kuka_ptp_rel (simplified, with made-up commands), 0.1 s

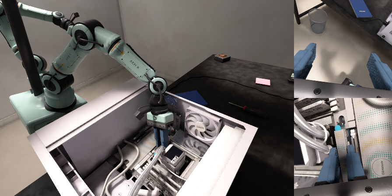R joints 64 22 -3 88 -36 42 -39, 49 -704 72, -32 -33 -89, 0 94 -35, 18. L joints -25 -21 -9 132 34 36 108, 251 45 314, 35 -74 -57, -86 -50 12, 94. Torso joints 260. Camera -254 -956 570, 57 58 -58, 68 -73 -8

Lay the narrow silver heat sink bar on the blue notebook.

R: PTP_REL {A1 0.01, A2 -0.35, A3 0.03, A4 0.06, A5 0.11, A6 0.24, A7 -0.19}
R: GRIP(0.1)
L: PTP_REL {A1 0.00, A2 -0.04, A3 -0.09, A4 0.01, A5 0.02, A6 0.06, A7 -0.09}
